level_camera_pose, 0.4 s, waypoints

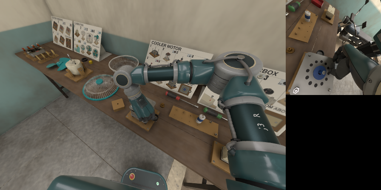R 11 437 244, -3 99 11, 67 10 -73, 6, tips 18 32 106, 18 63 108, 6 43 74, -10 41 66, -22 39 60. Base. Camera 554, 0 76 65, 100 0 0
R503609311497599511567510427006t500500500i500500500m500500500r500500500l500500500 B500500500

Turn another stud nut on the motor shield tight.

R503609311497599511568510427000t500504500i500495500m499501500
